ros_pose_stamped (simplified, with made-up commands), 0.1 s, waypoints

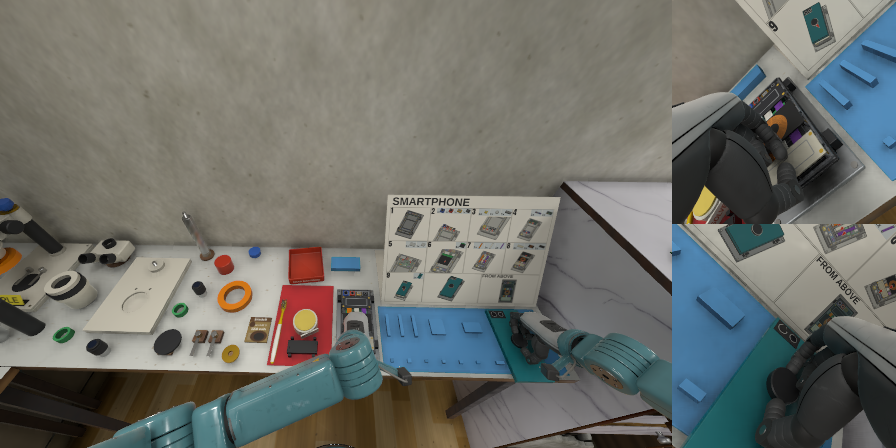R 383 -434 9, 0 0 -100, 100 1 0, 18, tips 17 24 107, 17 71 108, 6 44 74. L 366 -39 23, 1 -1 -100, -100 0 -1, 0, tips 17 -36 105, 19 -57 106, 7 -43 74. Base. Camera 128 3 647, 72 2 -70, 3 -100 0
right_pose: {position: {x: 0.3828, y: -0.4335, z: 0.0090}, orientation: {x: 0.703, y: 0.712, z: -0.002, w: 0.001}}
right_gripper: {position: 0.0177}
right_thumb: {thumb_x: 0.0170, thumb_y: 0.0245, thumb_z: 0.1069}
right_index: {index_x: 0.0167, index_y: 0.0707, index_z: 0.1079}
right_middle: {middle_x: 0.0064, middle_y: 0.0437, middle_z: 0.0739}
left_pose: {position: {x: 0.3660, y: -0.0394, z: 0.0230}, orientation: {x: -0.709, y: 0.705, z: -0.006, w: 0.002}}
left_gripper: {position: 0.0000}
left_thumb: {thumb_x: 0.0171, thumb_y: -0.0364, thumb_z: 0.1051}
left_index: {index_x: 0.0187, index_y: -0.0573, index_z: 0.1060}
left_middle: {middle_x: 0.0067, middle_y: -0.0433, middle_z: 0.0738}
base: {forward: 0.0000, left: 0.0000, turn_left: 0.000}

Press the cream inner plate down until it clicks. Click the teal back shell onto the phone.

right_pose: {position: {x: 0.3837, y: -0.4338, z: 0.0087}, orientation: {x: 0.706, y: 0.709, z: -0.002, w: 0.000}}
right_gripper: {position: 0.0155}
right_thumb: {thumb_x: 0.0170, thumb_y: 0.0235, thumb_z: 0.1059}
right_index: {index_x: 0.0166, index_y: 0.0694, index_z: 0.1077}
right_middle: {middle_x: 0.0064, middle_y: 0.0435, middle_z: 0.0732}
left_pose: {position: {x: 0.3637, y: -0.0383, z: 0.0070}, orientation: {x: -0.708, y: 0.706, z: 0.000, w: 0.002}}
left_gripper: {position: 0.0002}
left_thumb: {thumb_x: 0.0172, thumb_y: -0.0367, thumb_z: 0.1064}
left_index: {index_x: 0.0184, index_y: -0.0573, index_z: 0.1076}
left_middle: {middle_x: 0.0066, middle_y: -0.0433, middle_z: 0.0740}
base: {forward: 0.0004, left: 0.0000, turn_left: 0.000}
